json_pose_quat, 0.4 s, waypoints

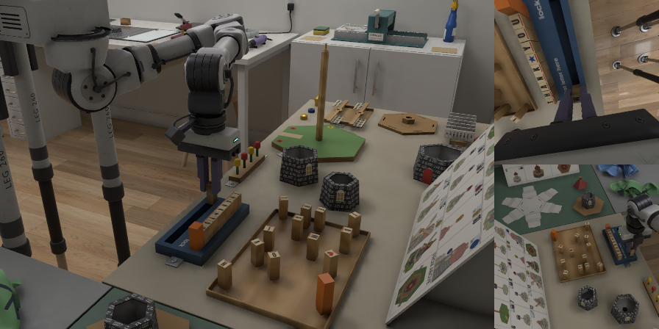R 551 -15 58, 0 0 -100, -100 -3 0, 15. Camera 987 -705 495, -41 80 -43, 89 46 0
{"arm": {"position": [0.551, -0.015, 0.058], "rotation": [0.000, -0.717, 0.697, -0.003], "gripper": 0.015}}

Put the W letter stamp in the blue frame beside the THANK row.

{"arm": {"position": [0.551, -0.013, 0.045], "gripper": 0.026}}
